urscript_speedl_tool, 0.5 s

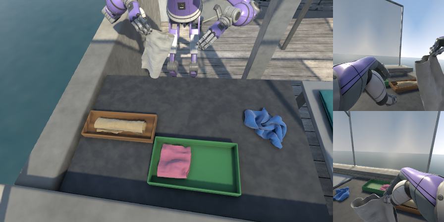R -134 493 764, 54 77 -34, -15 -31 -94, 0, tips 14 40 125, 20 50 125, 5 52 126, -13 47 122. L 108 596 768, -76 60 -23, 13 50 86, 49, tips 15 -15 124, 21 -79 126, 4 -79 125, -13 -79 122. Base. Camera 1647, -9 85 52, 99 11 0

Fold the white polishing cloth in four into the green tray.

speedl(in_tool([0.000, 0.000, 0.000, 0.00, 0.00, 0.00]), a=5) # right
rq_move(255) # right
set_thumb([0.000, 0.000, 0.000]) # right
set_index([0.000, 0.000, 0.000]) # right
set_middle([0.000, 0.000, 0.000]) # right
set_ring([0.000, 0.000, 0.000]) # right
speedl(in_tool([0.000, 0.000, 0.000, 0.00, 0.00, 0.00]), a=5) # left
rq_move(124) # left
set_thumb([0.000, 0.000, 0.000]) # left
set_index([0.000, 0.000, 0.000]) # left
set_middle([0.000, 0.000, 0.000]) # left
set_ring([0.000, 0.000, 0.000]) # left
set_base([0.000, 0.000, 0.000])
